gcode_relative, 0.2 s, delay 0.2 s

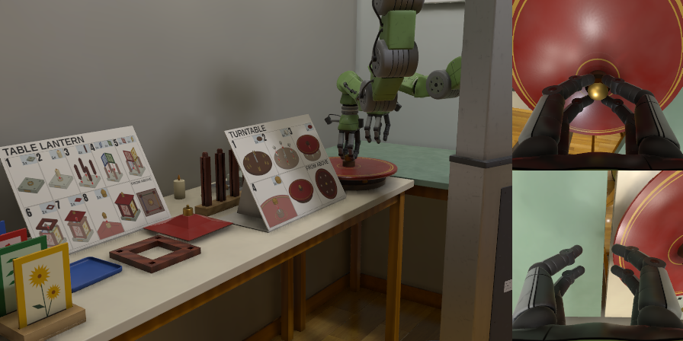R 548 -197 132, 0 0 -100, -37 93 0, 42, tips 18 -29 147, 18 29 147, -18 29 146, -18 -29 146. L 485 -1 99, 0 0 -100, 51 -86 0, 9, tips 18 13 146, 18 -12 146, -18 -13 146, -18 14 146. Base. Camera -1043 1349 514, 83 -52 -22, -53 -85 -2

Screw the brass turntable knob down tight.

T1 G91 G1 X0.0 Y0.0 Z0.0 A0.0 B0.0 C0.0 S42.2
T2 G91 G1 X0.3 Y0.1 Z0.2 A0.1 B0.2 C-5.5 S0.0
T2 M100 (thumb) -0.2 2.9 2.1
T2 M100 (index) 0.0 -3.0 2.6
T2 M100 (middle) 0.0 -3.0 2.7
T2 M100 (ring) 0.0 3.0 3.1
